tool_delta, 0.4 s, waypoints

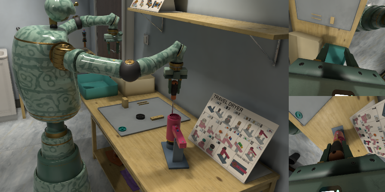R 166 477 1249, 0 100 0, 100 0 7, 33. L -198 402 1759, 0 100 -1, -89 0 -46, 50. Base. Camera 792, 1 38 93, 100 -3 0

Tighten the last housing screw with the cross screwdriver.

R498497500499500390490 L500500500 B500500500
